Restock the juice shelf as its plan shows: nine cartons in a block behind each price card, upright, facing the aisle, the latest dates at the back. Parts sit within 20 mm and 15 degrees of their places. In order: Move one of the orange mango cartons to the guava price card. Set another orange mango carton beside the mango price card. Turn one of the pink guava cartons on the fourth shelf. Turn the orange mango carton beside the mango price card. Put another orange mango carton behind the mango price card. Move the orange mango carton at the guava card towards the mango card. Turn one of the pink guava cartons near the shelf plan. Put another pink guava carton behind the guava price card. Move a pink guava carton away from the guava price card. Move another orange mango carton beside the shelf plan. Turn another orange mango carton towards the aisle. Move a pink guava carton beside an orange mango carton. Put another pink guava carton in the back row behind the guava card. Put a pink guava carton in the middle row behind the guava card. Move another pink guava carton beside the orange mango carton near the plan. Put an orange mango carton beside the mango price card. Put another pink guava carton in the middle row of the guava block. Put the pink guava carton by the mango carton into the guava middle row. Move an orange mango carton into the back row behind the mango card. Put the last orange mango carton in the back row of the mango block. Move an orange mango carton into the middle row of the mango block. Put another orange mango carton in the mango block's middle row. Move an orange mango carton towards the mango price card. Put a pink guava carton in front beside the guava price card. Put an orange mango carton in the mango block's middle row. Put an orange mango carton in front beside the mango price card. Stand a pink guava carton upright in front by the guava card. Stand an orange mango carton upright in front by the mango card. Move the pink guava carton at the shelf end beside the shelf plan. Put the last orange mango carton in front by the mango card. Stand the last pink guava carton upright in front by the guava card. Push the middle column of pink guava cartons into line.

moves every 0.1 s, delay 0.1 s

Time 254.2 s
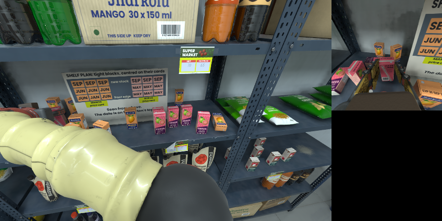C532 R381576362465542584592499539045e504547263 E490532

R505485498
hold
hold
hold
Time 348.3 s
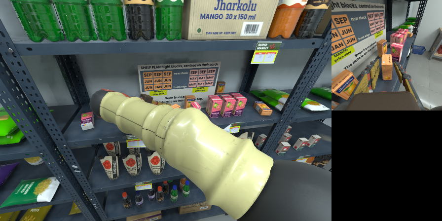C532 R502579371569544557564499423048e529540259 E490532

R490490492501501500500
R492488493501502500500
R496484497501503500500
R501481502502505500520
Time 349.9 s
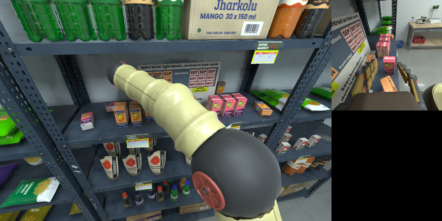C532 R516570377584549524526502404068e520543276 E490532

hold
hold
hold
hold
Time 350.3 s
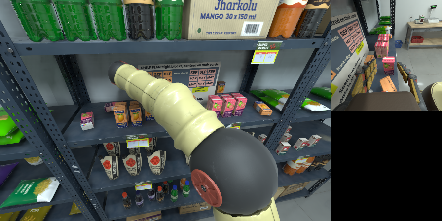C532 R516570377584549523526502403068e520543276 E490532

hold
R507504500499504502500
R513509501498507503500
R517513502498506505500
R519513501499504505500
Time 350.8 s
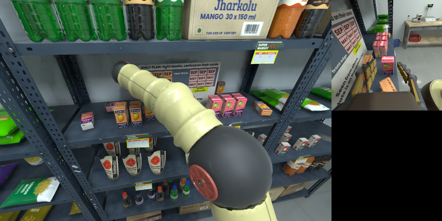C532 R519572378584551518520501402068e520544279 E490532

R518510499499502505500
R513507500499501504500
R507504500
R503501500500500501500
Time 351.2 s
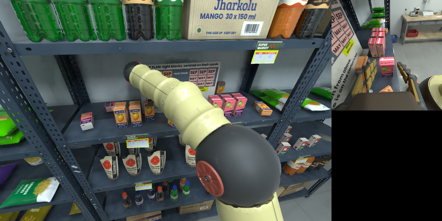C532 R525577378581557514516501401068e523544278 E490532

hold
R501498499500500500460
R501498499500500500460
R501498499500500500460
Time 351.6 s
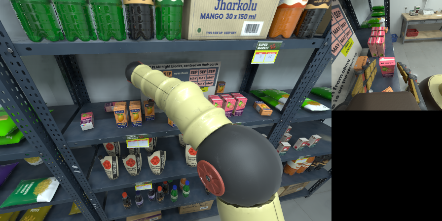C532 R526578378581557513516500401068e523544278 E490532

hold
R502499499500500500460
R502499499500500500460
R502499499500500500460
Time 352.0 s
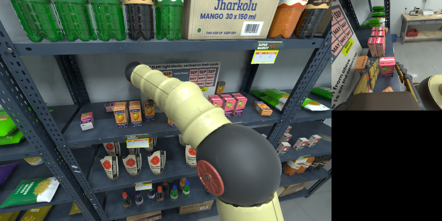C532 R526578378581557513516500401049e523544278 E490532

R501499499500500500490
R501499499500500501490
R502499499501500501490
R502498499501500500500
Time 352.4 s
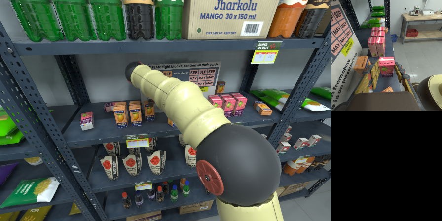C532 R526578378581558513516500401045e523544278 E490532

R501491499501499497500
R502484499501499495500
R504483497501498495500
R505486497500496496500
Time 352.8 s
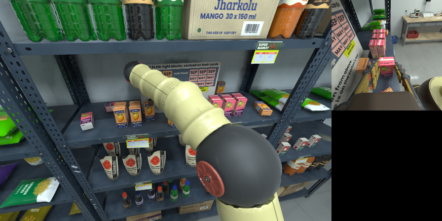C532 R526575378583554515517501401045e523544278 E490532

R504491498500496497500
hold
hold
hold
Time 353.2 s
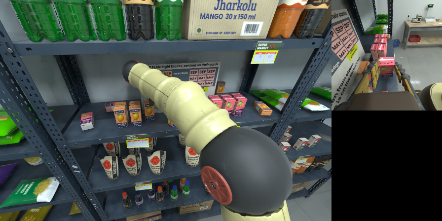C532 R527571378584551519521500402045e524543276 E490532

hold
R505498498500496500500
R509498498499491501500
R513498497498486502500
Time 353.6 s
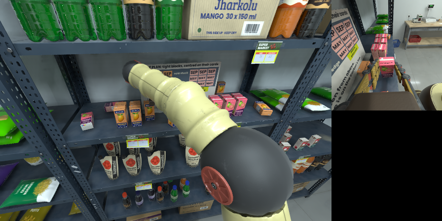C532 R527572378584551520524500403045e525542274 E490532

R516497496498483503500
R516497495498482503500
R516497495498482503500
R516497495498482502500
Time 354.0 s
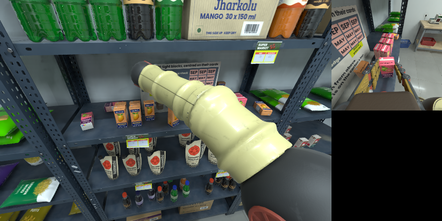C532 R533571377575554537546498411045e534539260 E490532

R515497495498482502500
R515497495498482503500
R515496495498482503500
R516496495498482503500
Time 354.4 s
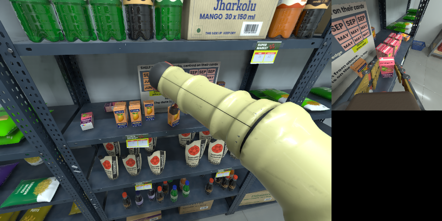C532 R539571376561558554568497427045e543538244 E490532

R516497494499482503500
R515497494499482502500
R515497494499482502500
R514498495499483502500
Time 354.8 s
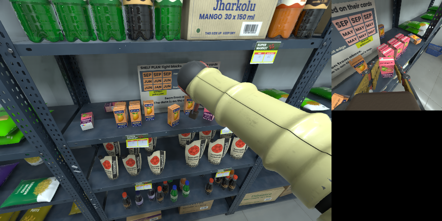C532 R545571374542561567586498448045e547539228 E490532

R514498495499483501500
R514498496500484500500
R514499497501485500500
R512499498501486500500
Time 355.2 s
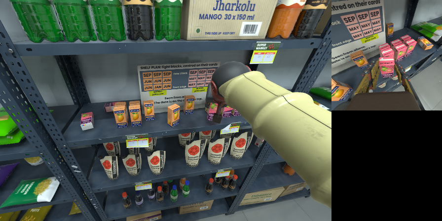C532 R551571373522563575596499472045e543541218 E490532

R511500499501487500500
R511501499501488500500
R511502500501488500500
R511502500501488500500
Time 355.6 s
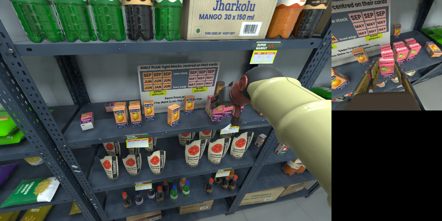C532 R556572373506562579600500492045e536542216 E490532

R511502500502489500500
R510501500502491500500
R507500500501493499500
R504499499501496499500
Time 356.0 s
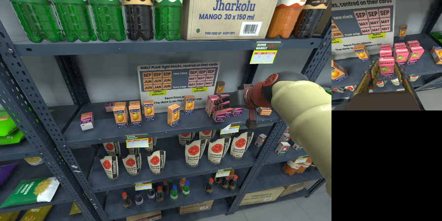C532 R560573373493560580600500509045e532541220 E490532

R502498499
hold
hold
hold
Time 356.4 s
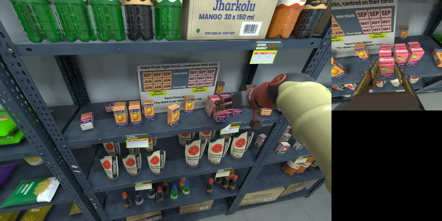C532 R561573373490560580599499512045e531541221 E490532

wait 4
R500498498
hold
hold
hold
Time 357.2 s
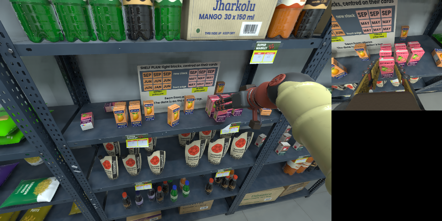C532 R561573373490560580599499512045e531541220 E490532

R502502501501497500500
R502506504502495500500
R502509507502496500500
R501510507501499499513
